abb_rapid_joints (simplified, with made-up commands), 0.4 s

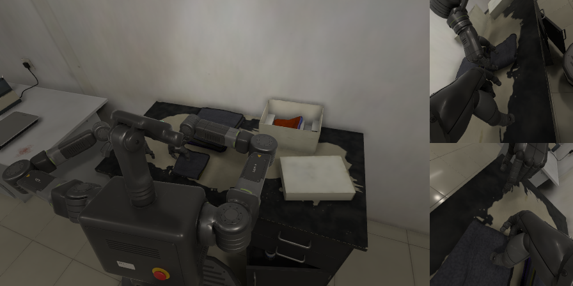R joints 94 12 -84 91 85 -64 -5, 476 104 47, -1 -11 -99, 14 98 -11, 33, tips 15 13 124, 15 80 126, 6 44 74, -10 40 66, -22 39 59. L joints 76 80 -62 122 104 -59 -35, 424 263 77, 9 1 -100, -34 94 -2, 48, tips 15 -4 124, 15 -90 125, 6 -44 74, -10 -40 66, -22 -39 59. Torso joints 149. Base. Camera -209 -303 870, 68 23 -70, 22 -97 -10
T_ROB_R: MoveAbsJ [94.4,12.2,-83.6,90.6,84.5,-63.9,-5.0], v10, fine, tool0;
T_ROB_R: g_MoveTo 33.4;
T_ROB_R: Set_thumb [14.8,13.2,124.3];
T_ROB_R: Set_index [15.3,79.5,125.5];
T_ROB_R: Set_middle [6.1,43.7,74.3];
T_ROB_R: Set_ring [-9.7,40.3,66.0];
T_ROB_R: Set_little [-21.7,39.1,59.3];
T_ROB_L: MoveAbsJ [75.9,80.3,-61.6,122.2,103.6,-59.0,-35.2], v10, fine, tool0;
T_ROB_L: g_MoveTo 47.9;
T_ROB_L: Set_thumb [15.2,-3.7,124.4];
T_ROB_L: Set_index [14.9,-89.7,125.4];
T_ROB_L: Set_middle [6.2,-43.6,74.0];
T_ROB_L: Set_ring [-10.1,-40.1,65.9];
T_ROB_L: Set_little [-21.7,-39.5,59.0];
Set_torso [149.1];
Set_base [0.0,0.0,0.0];

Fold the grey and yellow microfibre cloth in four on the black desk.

T_ROB_R: MoveAbsJ [88.2,28.6,-78.2,100.0,89.5,-58.9,-17.9], v200, fine, tool0;
T_ROB_R: g_MoveTo 24.9;
T_ROB_R: Set_thumb [14.8,19.3,124.3];
T_ROB_R: Set_index [15.3,74.7,125.5];
T_ROB_R: Set_middle [6.1,43.8,74.4];
T_ROB_R: Set_ring [-9.8,40.4,65.4];
T_ROB_R: Set_little [-21.5,39.1,59.3];
T_ROB_L: MoveAbsJ [75.9,80.4,-61.7,122.2,103.7,-58.9,-35.4], v10, fine, tool0;
T_ROB_L: Set_thumb [15.2,-3.8,124.4];
T_ROB_L: Set_index [14.9,-89.6,125.4];
T_ROB_L: Set_middle [6.2,-43.6,74.2];
T_ROB_L: Set_ring [-10.3,-40.2,65.1];
T_ROB_L: Set_little [-21.4,-39.5,59.2];
Set_base [0.0,-0.1,0.0];
